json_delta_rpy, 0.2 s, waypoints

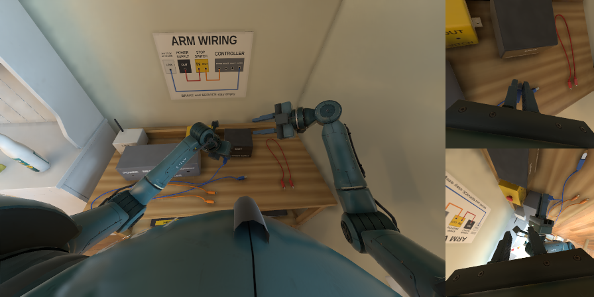R 533 -54 265, 19 86 -48, -78 -16 -60, 34. L 512 50 103, 31 -35 -88, -30 -92 26, 11. Base. Camera 107 11 611, 66 9 -75, 13 -99 0

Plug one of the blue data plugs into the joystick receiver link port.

{"right": {"position": {"x": -5.6, "y": 16.4, "z": -9.5}, "rotation": {"roll": -4.1, "pitch": -5.8, "yaw": 7.2}}, "left": {"position": {"x": 0.7, "y": 13.5, "z": 8.7}, "rotation": {"roll": -4.6, "pitch": 1.2, "yaw": 8.5}, "grip": 0.00}, "base": {"forward": -0.2, "left": -0.3, "turn_left": 0.0}}
